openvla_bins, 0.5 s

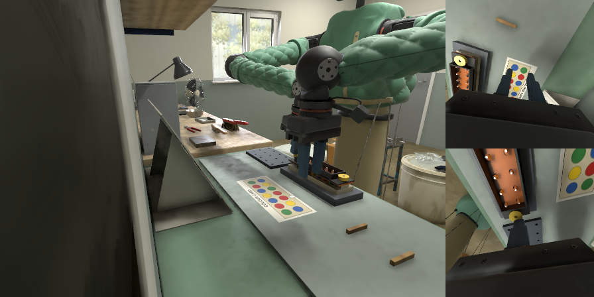R 243 4 778, -4 89 46, -93 13 -33, 0. L 193 47 508, 3 95 30, -89 16 -42, 31. Base. Camera 1193, -3 -95 -30

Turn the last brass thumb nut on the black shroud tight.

137 131 116 128 128 128 1 129 127 128 128 128 128 71 128 128 128
